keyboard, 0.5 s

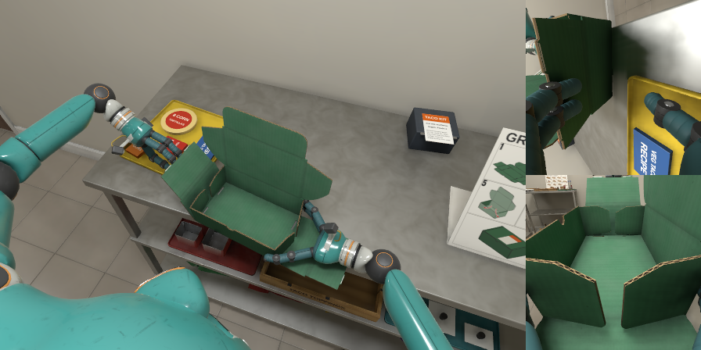R 55 730 412, -86 15 48, 48 -4 88, 126, tips 0 -86 138, 12 86 140, -12 85 140. L -235 690 579, 70 60 -39, -49 80 35, 62, tips 0 40 146, 12 -39 147, -12 -39 147. Base. Camera 1633, 0 79 62, 100 0 0

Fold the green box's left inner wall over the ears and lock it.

R> index 0 -1 -1 L> d64 r14 s25 i7 e7 l14
